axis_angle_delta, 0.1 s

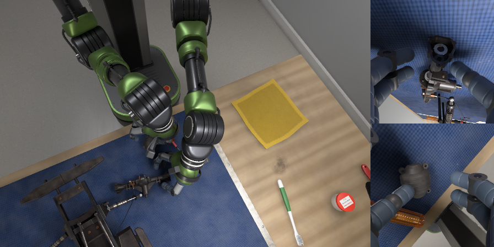R 627 -138 57, -20 -33 -92, -58 -71 39, 40, tips 0 -29 145, 12 28 147, -12 28 147. L 744 -139 31, -19 -47 -86, 98 -17 -12, 40, tips 0 29 145, 12 -28 147, -12 -28 147. Camera 847 -165 722, -30 21 -93, 44 90 6

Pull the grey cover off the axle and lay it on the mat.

right position: 0.0 0.0 0.3; gripper: 4.0; thumb: 0.0 0.0 -0.1; index: 0.0 0.0 0.0; middle: 0.0 0.0 0.0
left position: 0.2 0.5 1.4; gripper: 5.2; thumb: 0.0 0.6 0.0; index: 0.0 -0.6 0.0; middle: 0.0 -0.6 0.0
